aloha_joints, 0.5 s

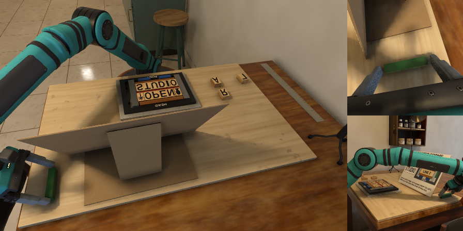R joints 16 41 58 31 103 56, 952 -140 40, -20 58 -79, 95 32 0, 102. Camera 1215 202 593, -70 -2 -71, -6 100 3
[0.281, 0.708, 1.016, 0.544, 1.796, 0.979, 0.93]

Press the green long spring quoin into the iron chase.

[0.281, 0.710, 1.025, 0.542, 1.785, 0.972, 0.93]
